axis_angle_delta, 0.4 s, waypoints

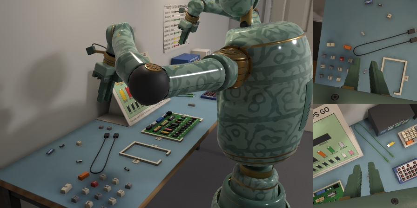R 489 -364 334, 40 -12 -91, -22 -97 3, 14. L 451 365 251, 30 9 -95, -7 -99 -12, 18. Base. Camera -139 1121 574, 44 -83 -34, -89 -47 0

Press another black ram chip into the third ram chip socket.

right position: 0.0 0.0 0.0; rotation: -0.94 -0.31 -0.16 0.1
left position: -6.4 0.2 -15.3; rotation: -0.14 0.85 -0.51 14.0
base: 0.0 0.0 0.0
